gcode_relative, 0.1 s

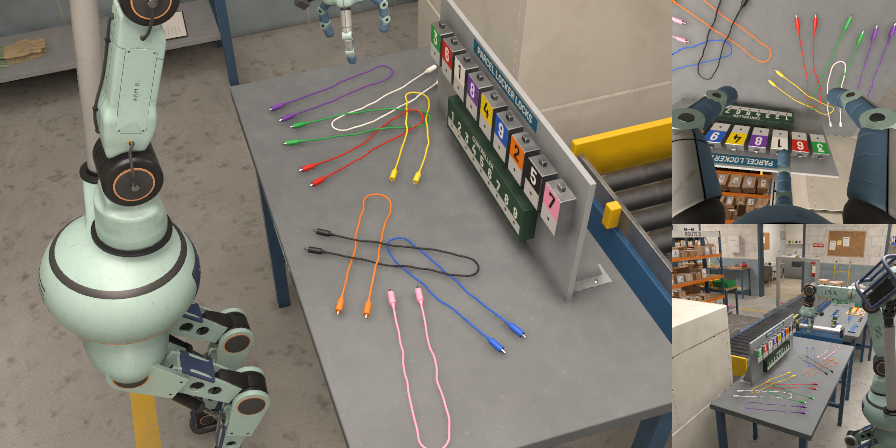R 448 39 1221, 12 -1 -99, 37 93 4, 109, tips 0 -65 147, 53 31 147, -53 31 147. Base. Camera 71 -1322 2088, 16 70 -70, 96 -28 -6

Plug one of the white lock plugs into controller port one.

G91 G1 X6.6 Y11.7 Z-10.8 A0.8 B-0.9 C-4.6 S91.0
M100 (thumb) 0.0 2.4 0.2
M100 (index) -2.6 -1.6 0.2
M100 (middle) 2.6 -1.6 0.2
